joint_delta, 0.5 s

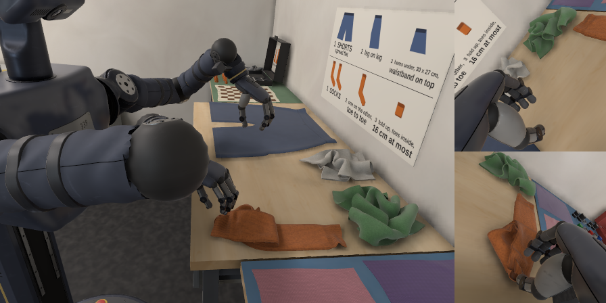R joints 103 -1 -102 123 -125 102 -55, 395 75 206, 21 -1 -98, 98 -3 21, 29, tips 15 25 124, 21 69 125, 4 68 125, -13 69 122, -27 71 109. L joints 35 74 -5 127 76 -92 32, 440 348 304, 0 0 -100, -100 10 0, 35, tips 15 -22 124, 21 -72 125, 4 -72 125, -12 -72 122, -28 -74 110. Torso joints 602. Base. Camera 511 -482 624, -16 88 -45, 98 19 4

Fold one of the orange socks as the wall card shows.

R508512511496509489477500t500500500i500500500m500501500r500500500l500501500 L501499499500499499500501t500500500i500499500m500500500r500500499l500501500 B500500500
